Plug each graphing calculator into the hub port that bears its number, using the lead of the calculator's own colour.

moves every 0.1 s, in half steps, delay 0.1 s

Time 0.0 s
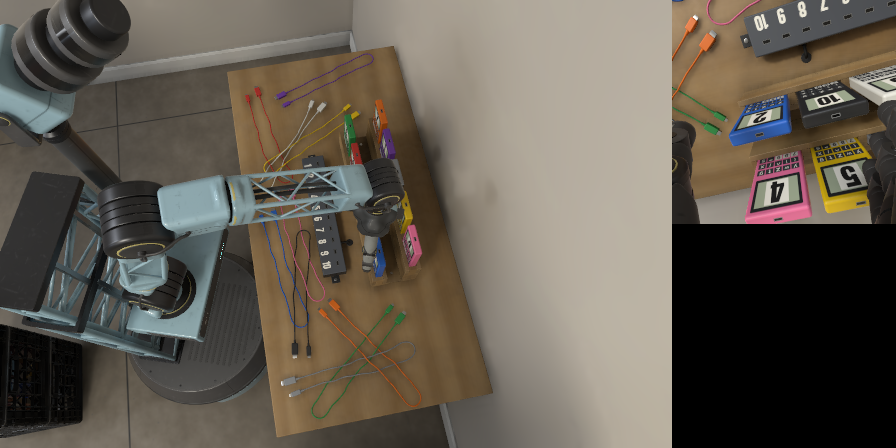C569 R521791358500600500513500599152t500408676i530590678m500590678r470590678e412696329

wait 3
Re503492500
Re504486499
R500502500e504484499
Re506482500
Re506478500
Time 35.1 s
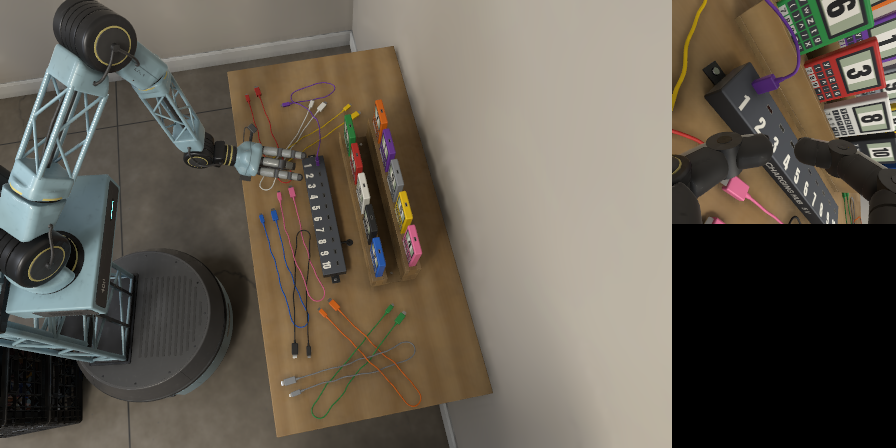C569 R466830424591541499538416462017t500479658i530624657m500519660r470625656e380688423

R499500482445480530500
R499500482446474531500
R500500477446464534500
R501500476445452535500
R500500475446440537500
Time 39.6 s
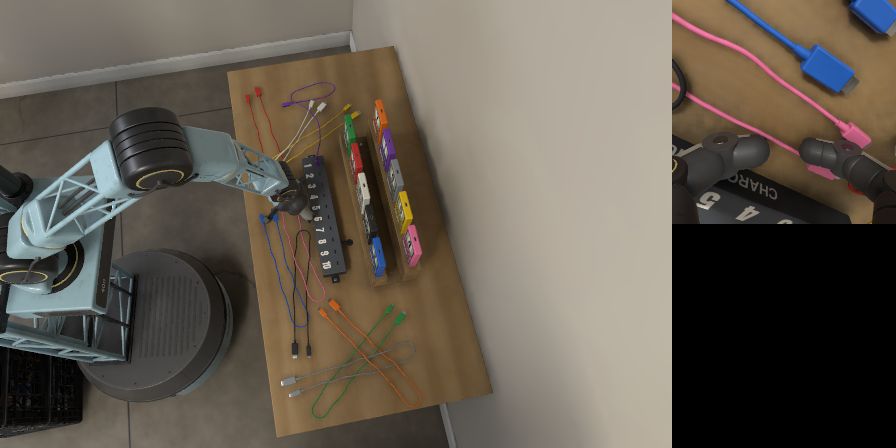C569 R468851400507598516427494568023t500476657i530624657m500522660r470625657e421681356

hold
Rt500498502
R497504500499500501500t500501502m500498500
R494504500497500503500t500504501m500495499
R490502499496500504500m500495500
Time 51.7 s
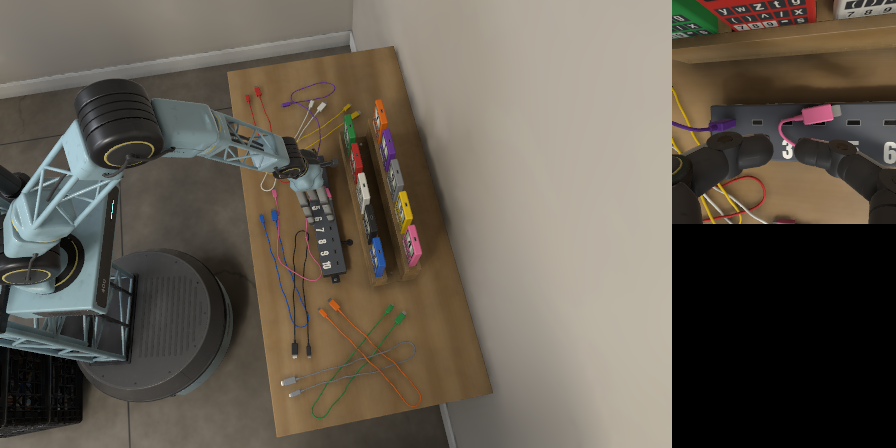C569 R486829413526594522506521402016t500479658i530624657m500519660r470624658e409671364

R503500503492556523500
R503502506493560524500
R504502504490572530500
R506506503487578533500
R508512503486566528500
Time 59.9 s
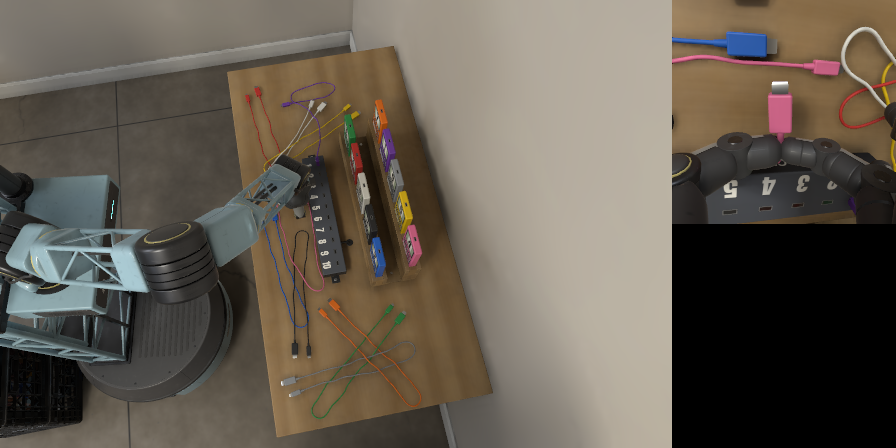C569 R468843404497598520473480594000t500487658i530595676m500506660r470595676e432699312

R499528501501500499500t500503499m500495498
R500524500t500502499i500504498m500496498r500504498e510520499
R500516500i500507497r500506497e508516497
R500512500500500500500i500508496r500507496e506508500
R499508501i500506497r500506497e503504503
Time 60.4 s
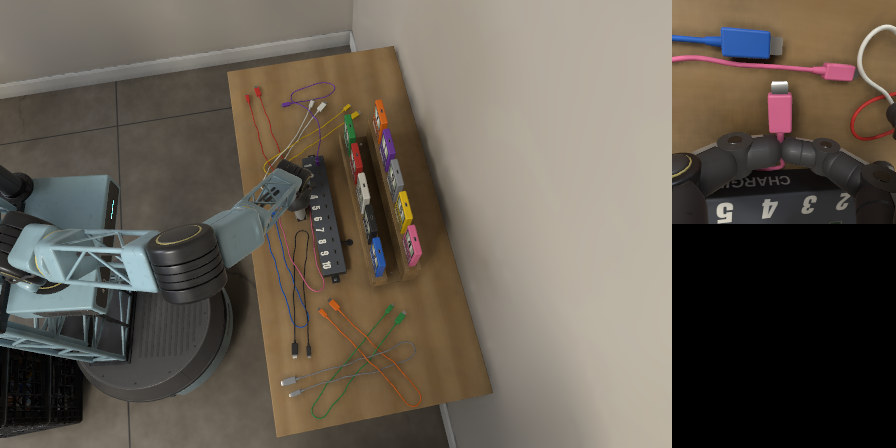C569 R468849404497598521472479594000t500486658i530598675m500506660r470598675e434704312

Re501502501
hold
hold
hold
R500502500i500503498m500497498r500503498
Rt500498499i500511493m500503499r500510493
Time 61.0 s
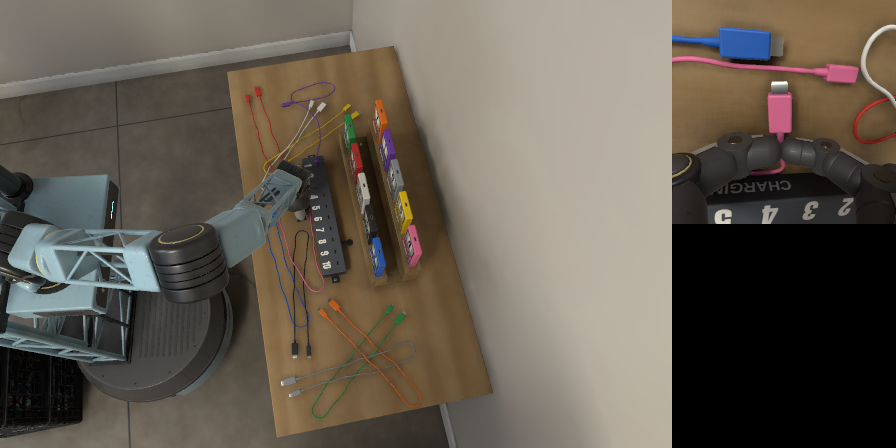C569 R468850404497598521472479594000t500486658i530604672m500506660r470604672e435704313

R500502500t500494500i500516489m500510500r500516489
Rt500493500i500517487m500512500r500517487
R500498500m500509501
R500492500i500506495
R501486499
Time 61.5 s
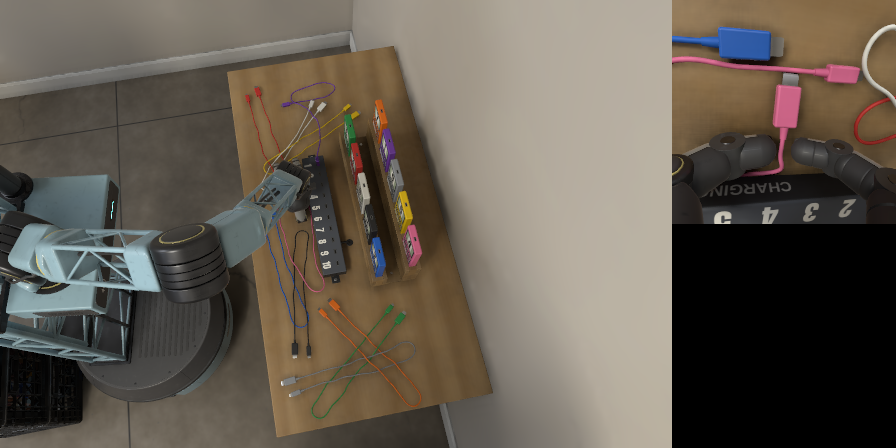C569 R468850404497598521472479594013t500481658i530622659m500517660r470622658e435704313

R500480500
R500474500
R497466500
R482460496
R466458492499504501500
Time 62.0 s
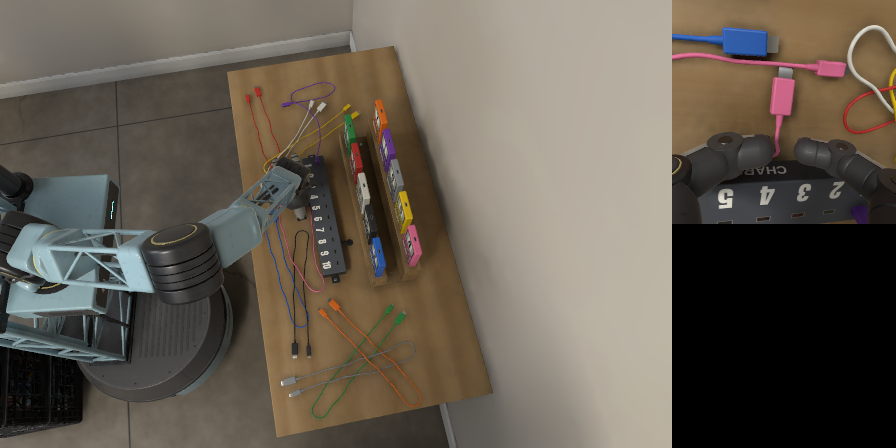C569 R468844404497598521472479594015t500480657i530625657m500518660r470624657e433701311

R460456492494526506500
R462458493490550507500
R467468496486568508500
R479478496487576510500e463440565
R486486497490578510500e469456559
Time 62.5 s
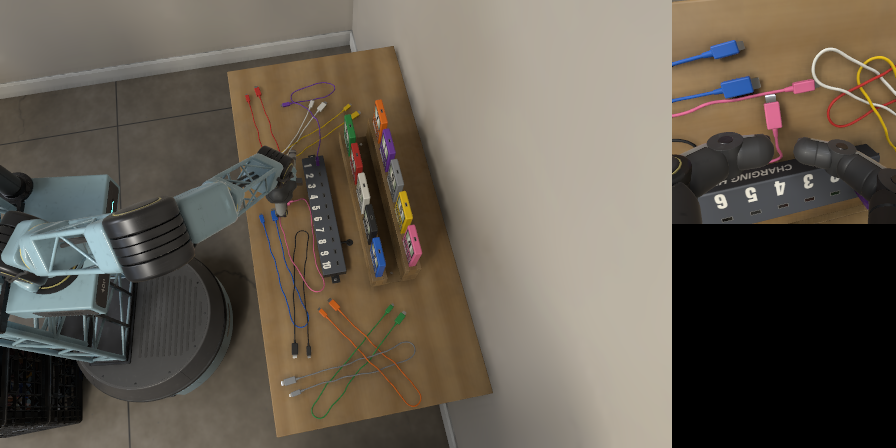C569 R459833402499599515505485599015t500480657i530625657m500518660r470624657e423683320

R489488497490578507500e470460561
R490490499490578507500e470462564
R493492499492578506500e470468564
R499494499493578504500e472474562
R499494499492580503500
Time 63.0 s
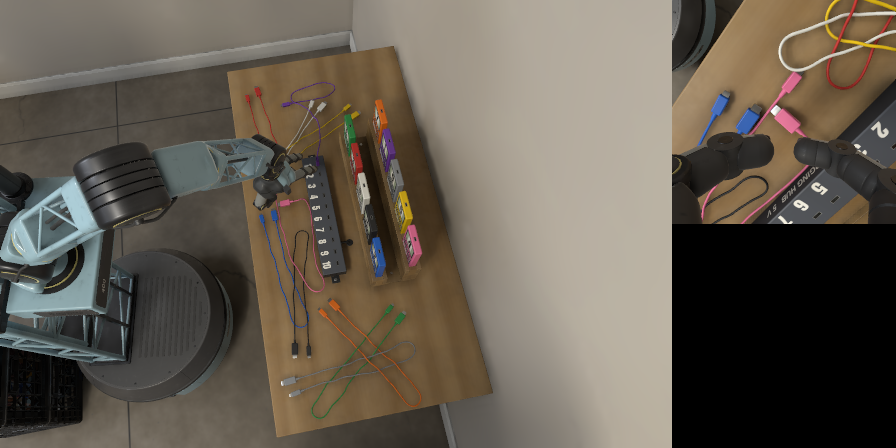C569 R456830402501600507572495569015t500480657i530625657m500518660r470624657e414672336

R501496501493580501500
R503498500493578501500e482488552
R506500500496578501500
R508502500499580501500
R510504501500580503500
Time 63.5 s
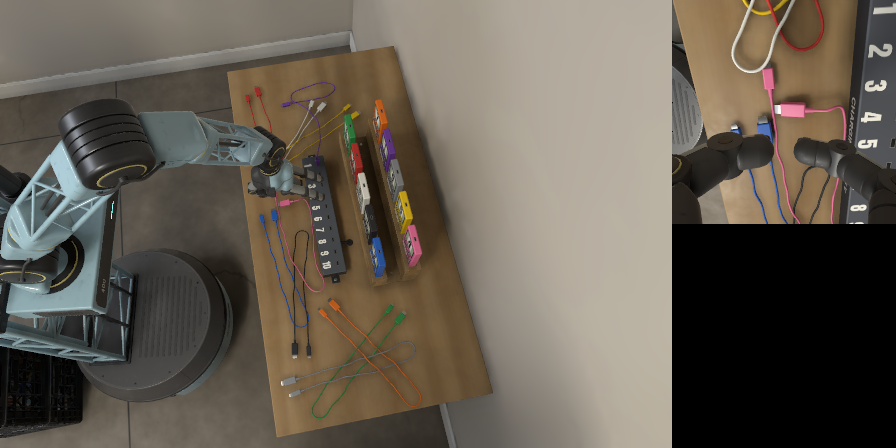C569 R457829401501600501600498500015t500480657i530625657m500518660r470624657e409667351

R513504501500580503500
R517506500499580501500
R520508503499578501500e497508537
R520510503499578501500e501512535
R523512500497580503500e501512538
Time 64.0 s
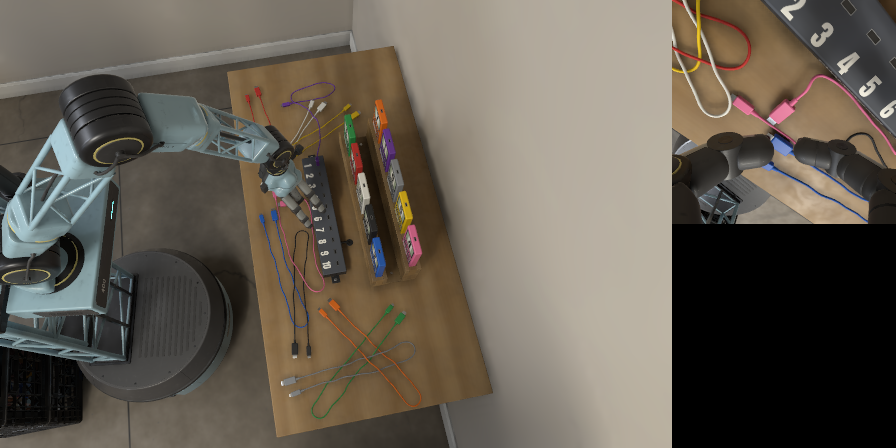C569 R461831402500600500572500431015t500480657i530625657m500518660r470624657e407668361

R523510503496580501500e501514541
R524512504496574501500
R524516501492550500500
R521524501487522501500
R511530503490506501500
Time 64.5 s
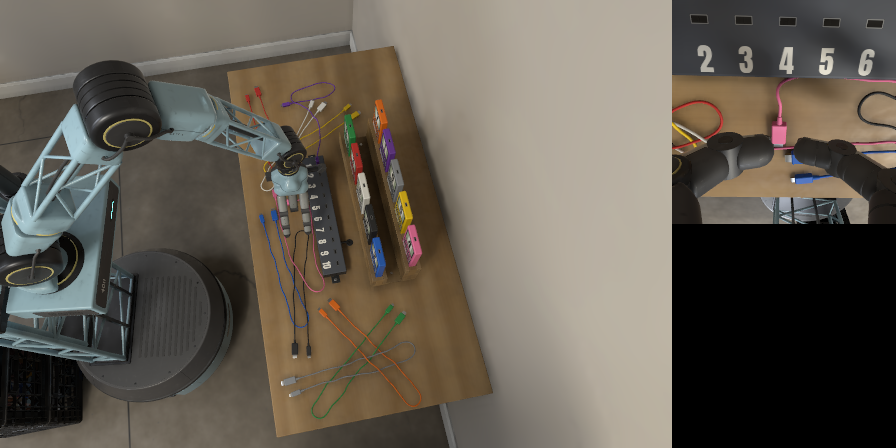C569 R467834402497600497514498401015t500480657i530625657m500518660r470624657e408673372

R503532500
R500518497
R500506500
R500500500
hold
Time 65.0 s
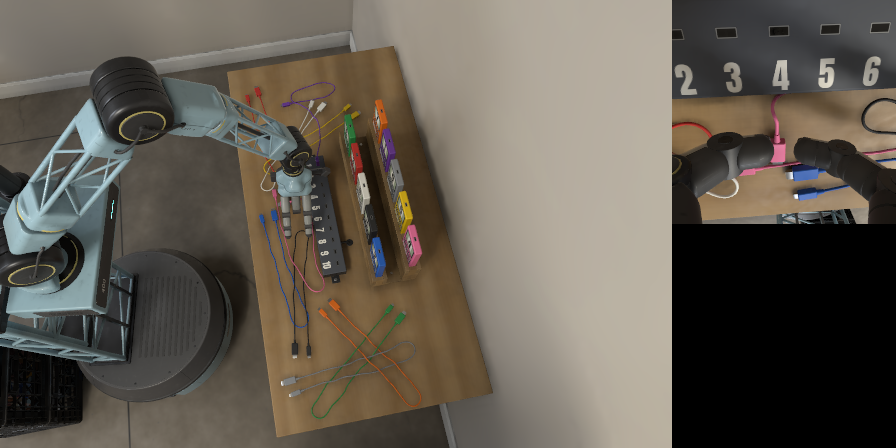C569 R468840403496600493511494401015t500480657i530625657m500518660r470624657e410678377

R499500499501500499500
R496504501503496492500
R494510503504494482500
R492514503503492477500
R492514503503492477500
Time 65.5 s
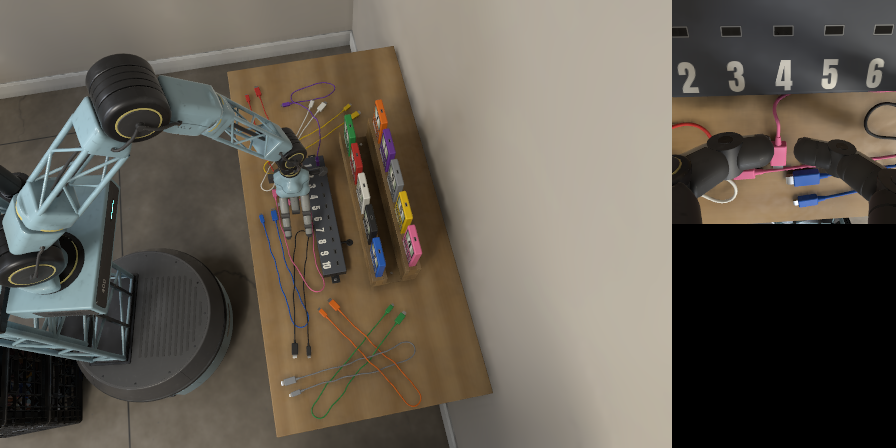C569 R468841403503600495513494401015t500480657i530625657m500518660r470624657e408676378

R496514501
R499516499500500494500
R501518499
R500516500
R500512500
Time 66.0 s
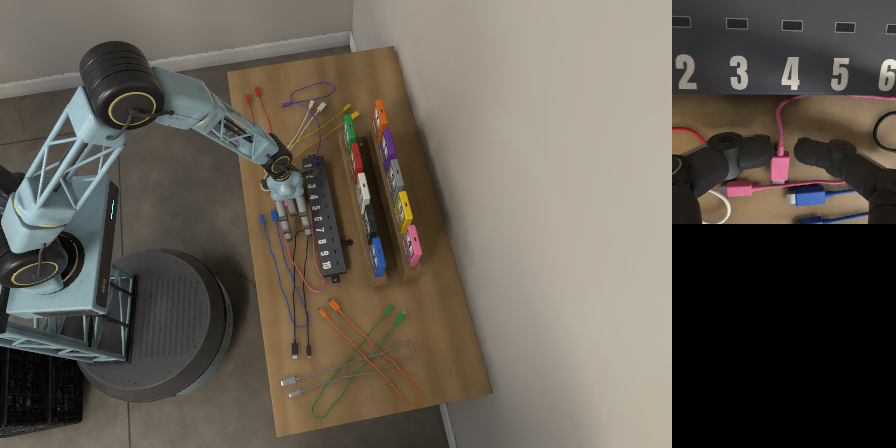C569 R467846404514599496516494401015t500480657i530625657m500518660r470624657e406677385

R500510500
R500504500
hold
hold
hold
R496502499t500503501m500498500
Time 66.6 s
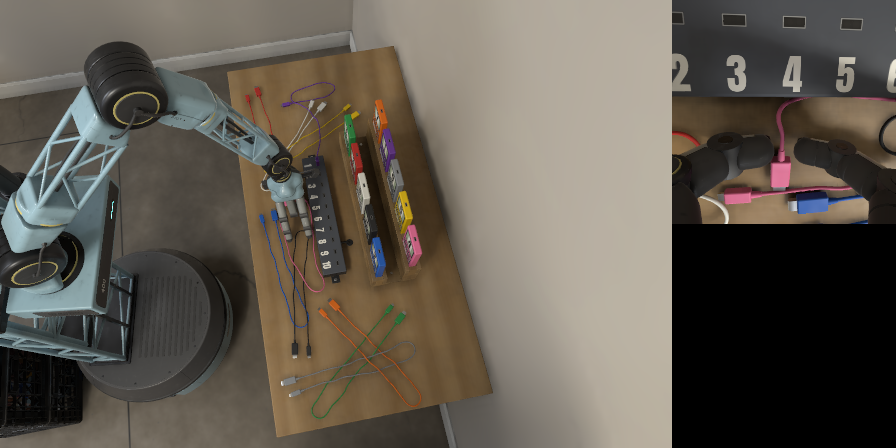C569 R467848403514599496515494401015t500480657i530625657m500518660r470624657e406678385

R494504497t500506501m500495500
R496504499t500506500m500495500
Rt500505500m500495500
Rt500504500m500495500
Rt500503500m500495500
